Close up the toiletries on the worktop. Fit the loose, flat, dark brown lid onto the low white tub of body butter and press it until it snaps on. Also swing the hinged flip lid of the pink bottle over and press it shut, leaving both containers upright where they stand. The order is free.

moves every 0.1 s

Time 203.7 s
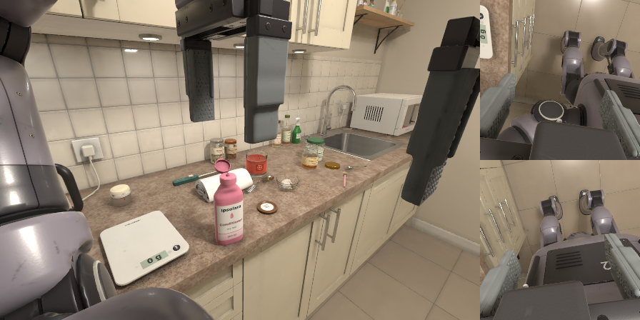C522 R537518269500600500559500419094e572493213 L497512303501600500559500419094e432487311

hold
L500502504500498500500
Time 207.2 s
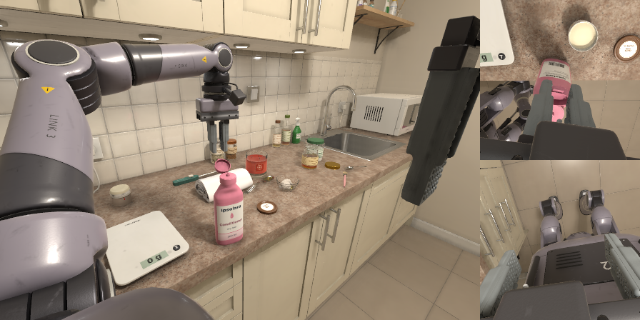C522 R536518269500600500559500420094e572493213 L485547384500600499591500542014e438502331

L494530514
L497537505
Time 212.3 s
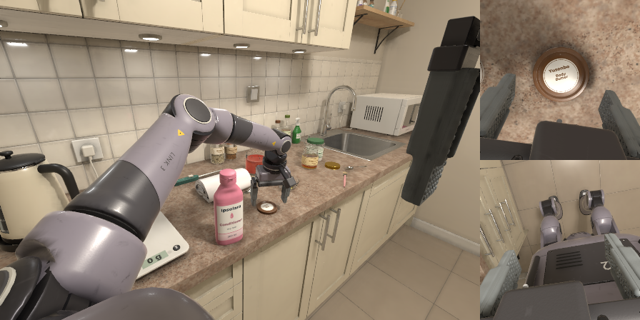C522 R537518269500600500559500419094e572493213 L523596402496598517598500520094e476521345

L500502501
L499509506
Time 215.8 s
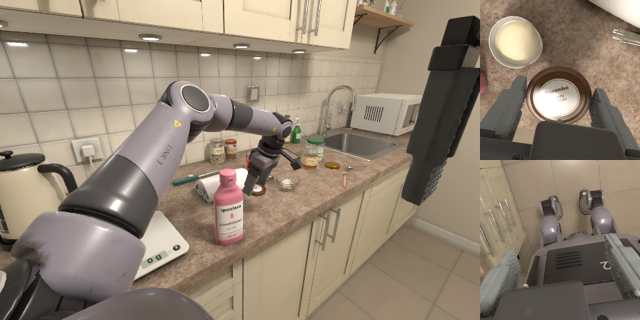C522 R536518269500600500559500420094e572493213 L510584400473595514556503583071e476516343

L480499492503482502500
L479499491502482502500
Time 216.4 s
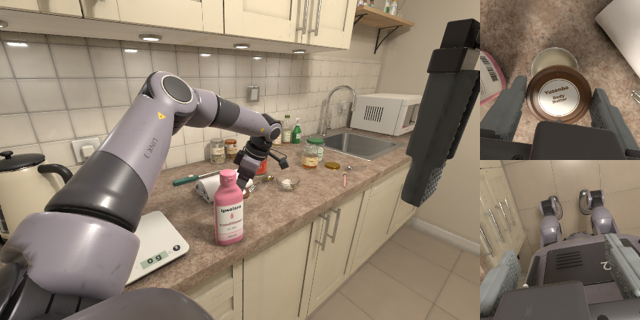C522 R537519269500600500559500419094e572493213 L497583394463593507519500598071e469512342

L494500497500495500500
L498500500
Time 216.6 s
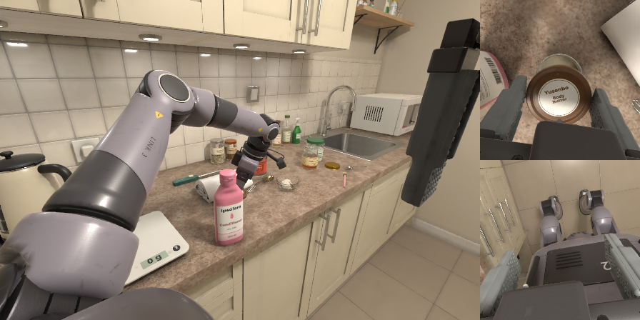C522 R537519269500600500559500419094e572493213 L496583394463593506515500599071e468511342

hold
L500500500
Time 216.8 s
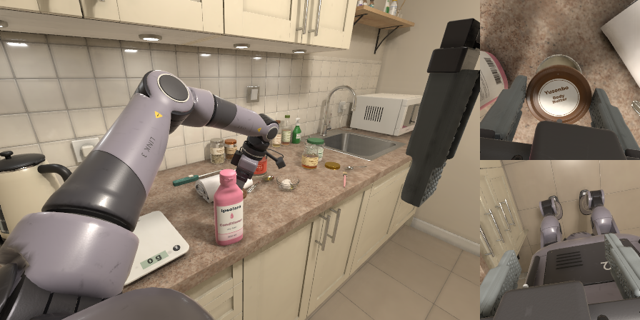C522 R537519269500600500559500419094e572493213 L496583394463593505515500599071e468512342

L499501500
L493506501
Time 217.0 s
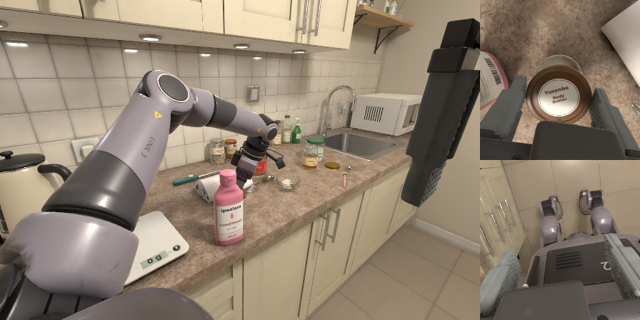C522 R537519269500600500559500419094e572493213 L495583394463593505515500599071e468512342

L489511502
L492513502
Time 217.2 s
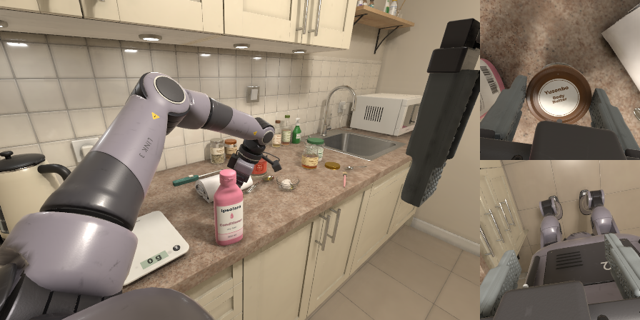C522 R537519269500600500559500419094e573493213 L493586394463593505515500599071e466512342

L498512501
L500511500
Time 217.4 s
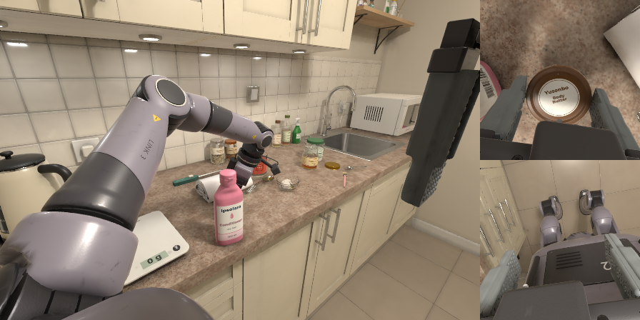C522 R537519269500600500559500419094e572493213 L492589394463593505515500599071e466513343

L500509500
L499505500
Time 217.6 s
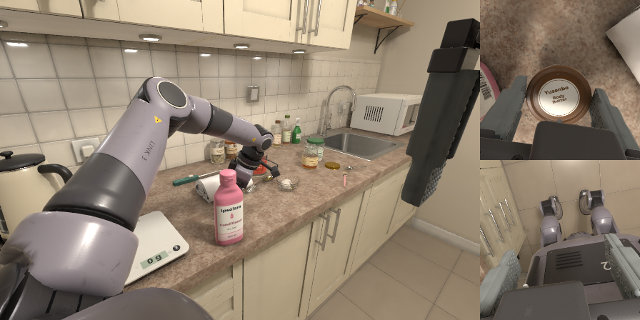C522 R537519269500600500559500419094e572493213 L492591394463593505515500599071e466514343

L498502500
L497501501500500499500
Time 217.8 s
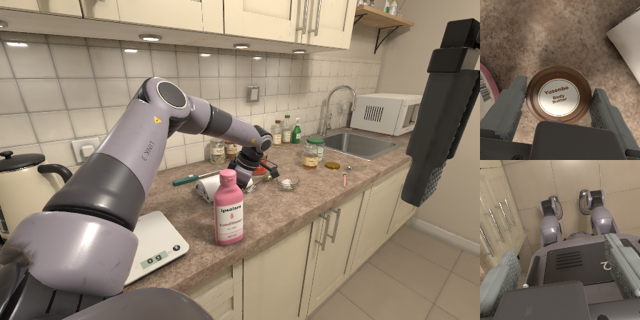C522 R537519269500600500559500419094e572493213 L492591394463593505515500599071e466514343

L496501501500500498500
L496501501499500494500
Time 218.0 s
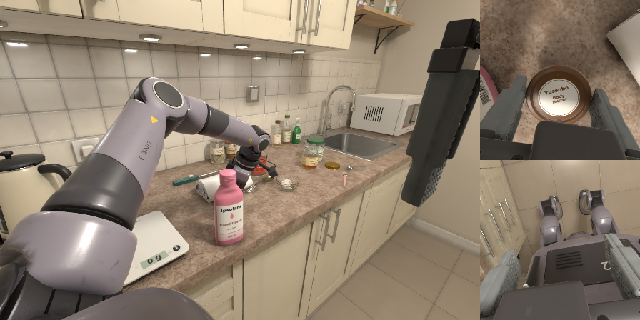C522 R537519269500600500559500419094e572493213 L491592395466594505515500599071e464514343

L497503500499500490500
L497504500498500488500
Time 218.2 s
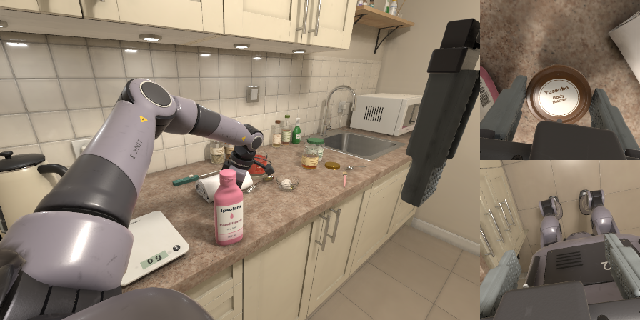C522 R537519269500600500559500419094e572493213 L490592395472596505515500599071e460515343

L498504501498500488500
L499506500499500493500
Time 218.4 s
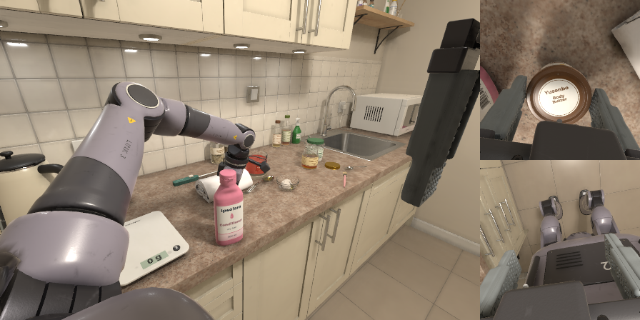C522 R537519269500600500559500419094e573493213 L490593395481598503515500599071e454516343

L500507500
L500508500500500500500
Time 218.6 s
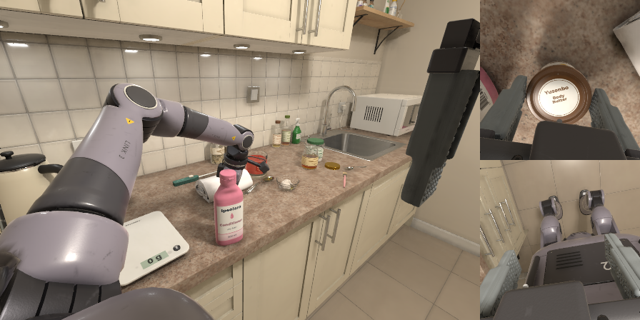C522 R537519269500600500559500419094e573493214 L490594395482598503515499599071e453516344

L500511500
L499511500
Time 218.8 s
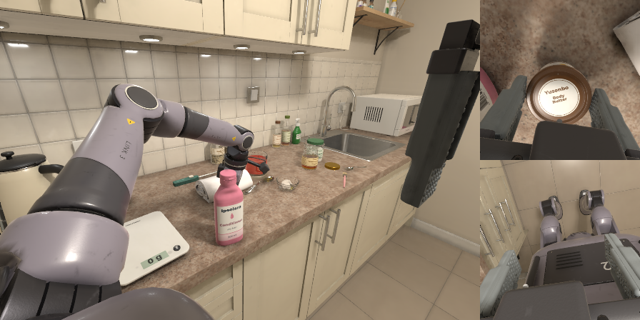C522 R536519269500600500559500420094e573494214 L490594395483598503515499599071e454517344

hold
L499511500
hold
L499510500
L499506500
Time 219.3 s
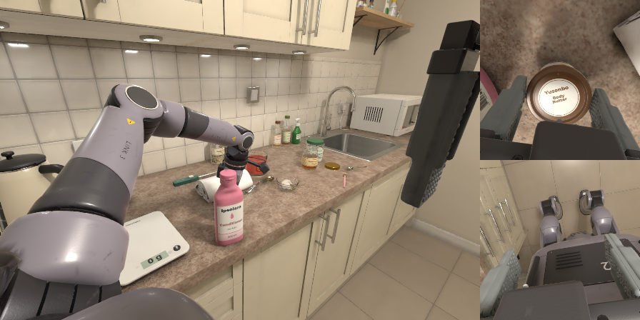C522 R537519269500600500559500419094e573494214 L490594395483598503515499599071e454517344

L499501500
L499498500
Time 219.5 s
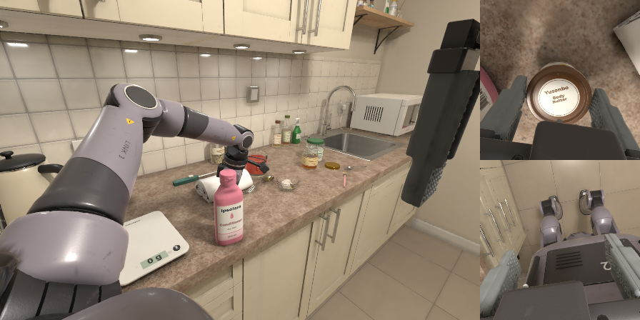C522 R537519269500600500559500419094e572493214 L490594395483598503515500599071e453516344

L499495500
L500494500
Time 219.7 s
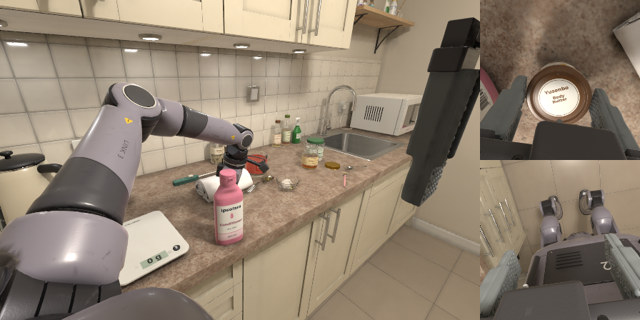C522 R537519269500600500559500419094e572493213 L490593395483598503515500599071e453516343

hold
hold
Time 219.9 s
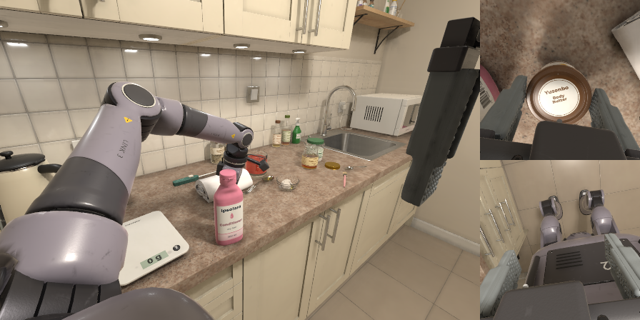C522 R536519269500600500559500420094e572493213 L490592395483598503515500599071e453516343

hold
L500503500
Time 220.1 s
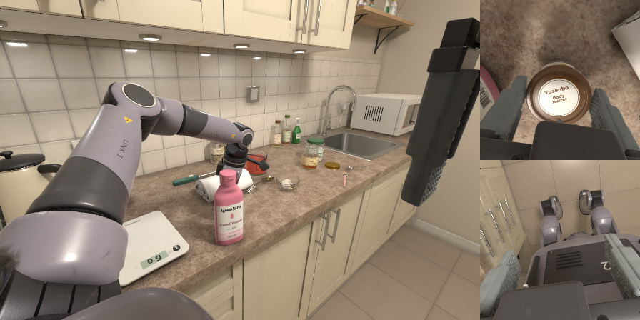C522 R536519269500600500559500420094e572493213 L490592395483598503515500599071e453516343

L500506500500500500519
hold
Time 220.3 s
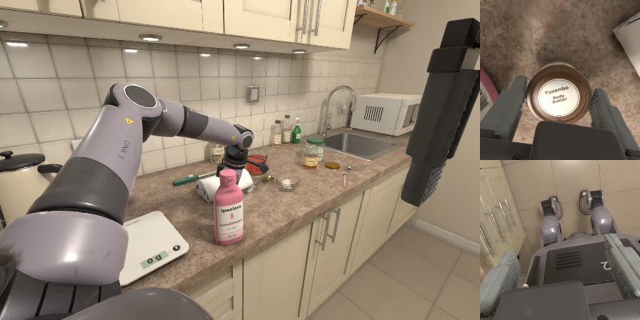C522 R536519269500600500559500419094e572493213 L490594395482598503515500599071e453516343

hold
L500501500
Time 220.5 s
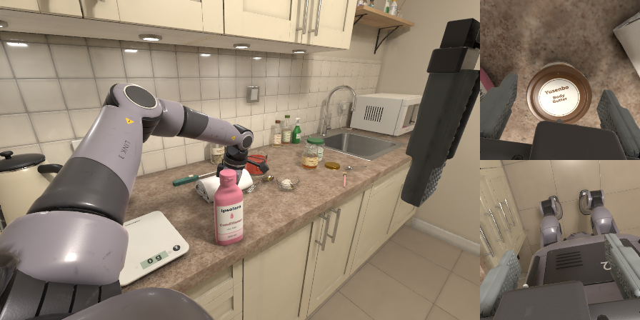C522 R536519269500600500559500419094e572493213 L490594395483598503515500599090e453516344

L500498500
L501484500
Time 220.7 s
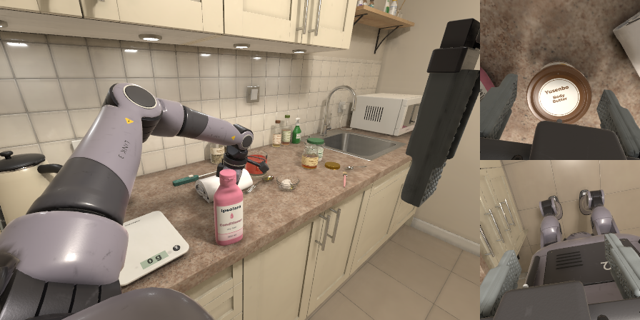C522 R537519269500600500559500419094e572493213 L490593395482598503515500599090e453516343

L503469500
L510463500
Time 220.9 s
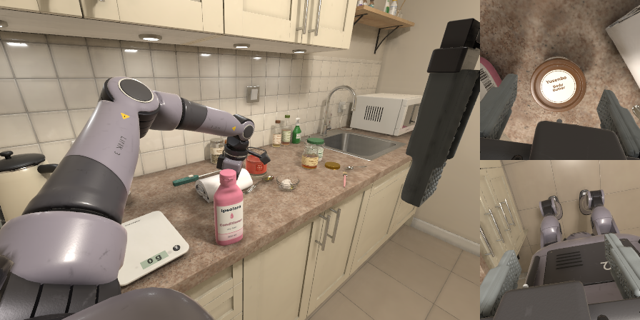C522 R537519269500600500559500419094e572493213 L490587395483598503515500599090e453514342

L518463501
L524464502
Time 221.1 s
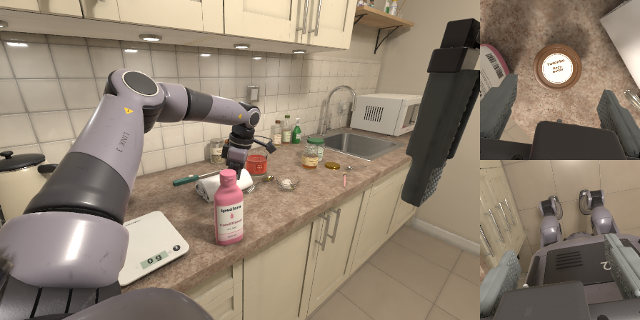C522 R537519269500600500559500419094e573493213 L494579395483598503515500599090e456511341

L526464502
L527464502
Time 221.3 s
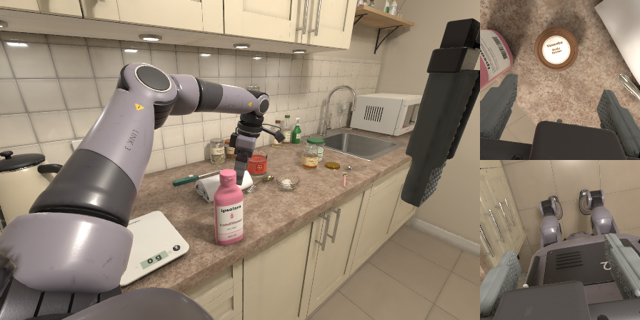C522 R537519269500600500559500419094e572493213 L500571396483598503515500599090e462509340

L526467501
L516481500
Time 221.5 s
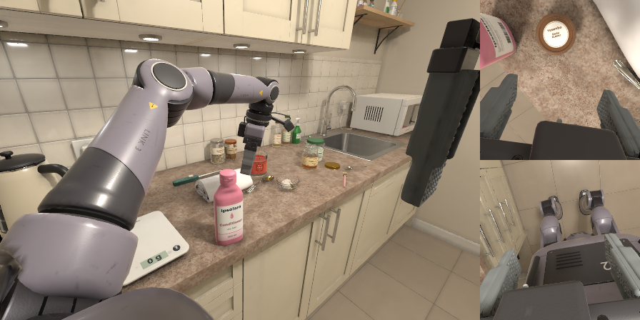C522 R537519269500600500559500419094e572493213 L506562396483598503515500599090e469508339

L505494500
hold
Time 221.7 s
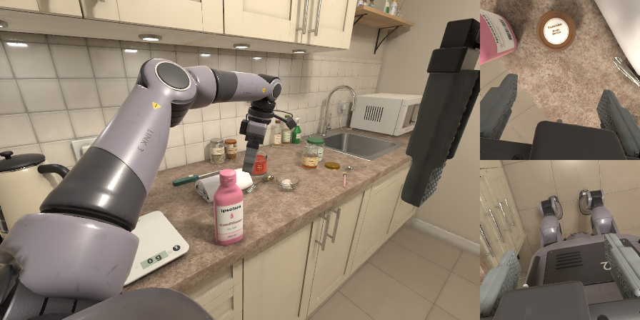C522 R537519269500600500559500419094e572493213 L507561396483598503515500599090e470508339

hold
hold
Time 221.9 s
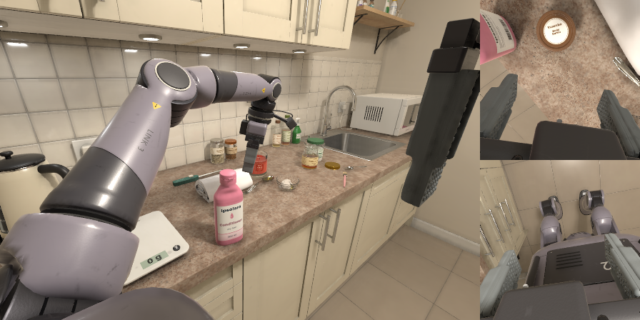C522 R537519269500600500559500419094e572493213 L507561396483598503515500599090e470508339

hold
hold
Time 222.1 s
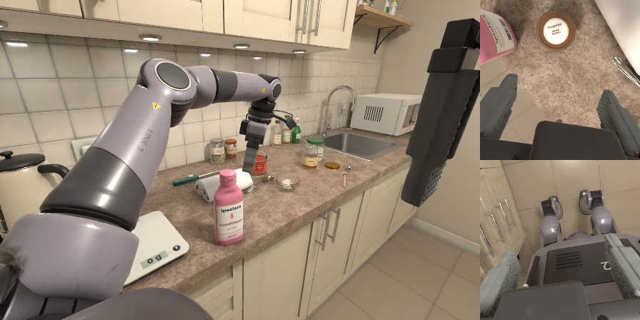C522 R537519269500600500559500419094e572493213 L507561396483598503515500599090e470508339

hold
hold
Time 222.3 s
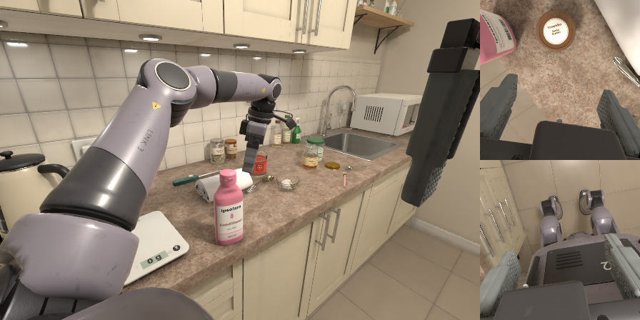C522 R537519269500600500559500419094e572493213 L507561396483598503515500599090e470508339

hold
hold
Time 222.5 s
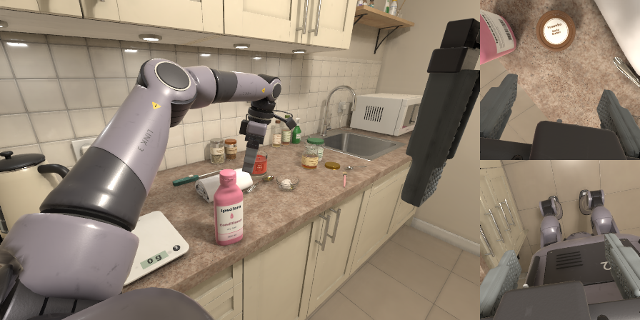C522 R537519269500600500559500419094e572493213 L507561396483598503515500599090e470508339

done
